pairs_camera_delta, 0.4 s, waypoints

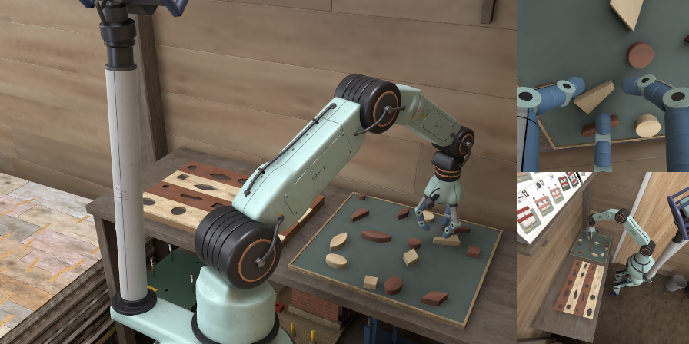R 468 141 1451, 3 88 48, -32 -45 83, 45, tips 0 -30 147, 26 15 146, -27 15 147. Base. Camera 904, -3 -88 -48

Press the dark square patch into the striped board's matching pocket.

position x=+76 y=+24 z=-25 rotation rx=-0.5 ry=+0.5 rz=+0.1 grip=+1 thumb thumb_x=+0 thumb_y=+0 thumb_z=+0 index index_x=+0 index_y=+0 index_z=+0 middle middle_x=+0 middle_y=+0 middle_z=+0 | base forward=+0 left=+0 turn_left=+0.0
